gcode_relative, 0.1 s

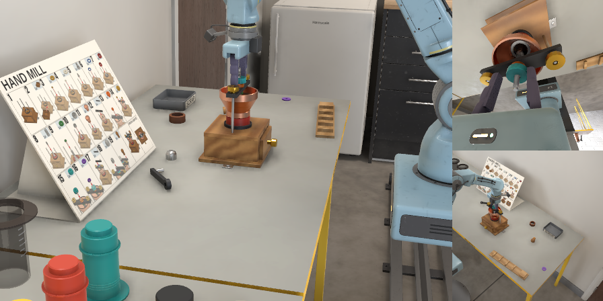R 558 -18 954, 0 0 -100, -12 -99 0, 45. Base. Camera 230 1432 1312, 23 -91 -35, -97 -25 2

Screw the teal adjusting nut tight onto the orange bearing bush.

G91 G1 X0.1 Y0.1 Z-0.4 A0.0 B0.0 C0.3 S44.6
